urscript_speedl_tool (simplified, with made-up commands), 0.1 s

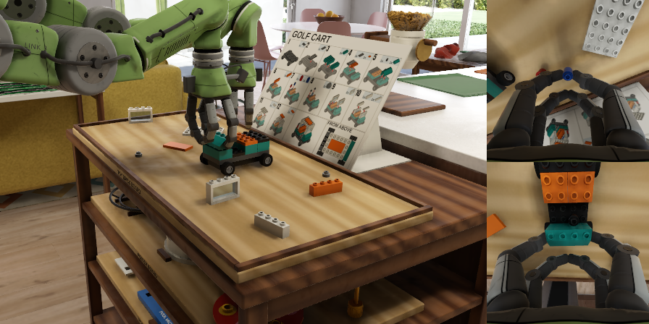R -65 318 1029, 1 100 1, 58 0 -81, 56, tips 18 -35 146, 18 38 146, -18 5 139, -18 -5 139. L -3 342 1244, 0 100 0, -4 0 100, 9, tips 18 12 145, 18 -13 146, -18 -4 146, -18 6 145. Base. Camera 404, 0 34 94, 100 -1 0

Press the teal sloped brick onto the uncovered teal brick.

right: speedl(in_tool([-0.005, 0.005, 0.030, 0.00, 0.00, 0.00]), a=5)
right: rq_move(171)
right: set_thumb([0.000, 0.000, 0.000])
right: set_index([0.000, 0.000, 0.000])
right: set_middle([0.000, 0.000, 0.000])
right: set_ring([0.000, 0.000, 0.000])
left: speedl(in_tool([0.000, 0.000, 0.000, 0.00, 0.00, 0.00]), a=5)
left: rq_move(255)
left: set_thumb([0.000, 0.000, 0.000])
left: set_index([0.000, 0.000, 0.000])
left: set_middle([0.000, 0.000, 0.000])
left: set_ring([0.000, 0.000, 0.000])
set_base([0.000, 0.000, 0.00])
